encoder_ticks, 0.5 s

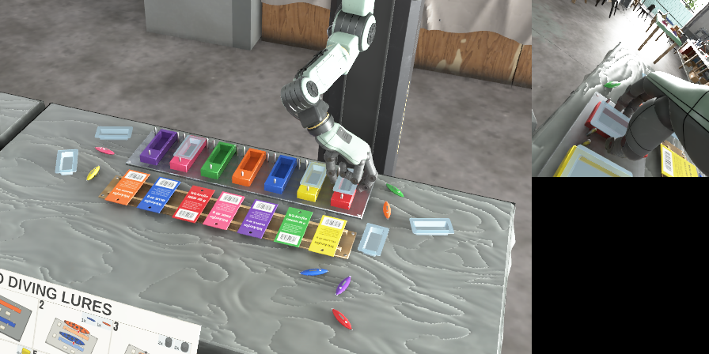R joints 5 1 93 39 -98 -93, 445 96 36, 0 3 -100, -4 100 3, 47, tips 19 22 148, 31 88 150, 8 89 149, -13 49 76. Torso joints 785. Base. Camera 1788 377 1113, -74 -27 -62, -36 93 2
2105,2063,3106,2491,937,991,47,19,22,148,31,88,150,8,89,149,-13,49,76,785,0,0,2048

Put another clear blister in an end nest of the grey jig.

2104,2063,3105,2490,939,990,51,19,20,148,31,89,150,8,90,149,-13,49,76,785,0,0,2048
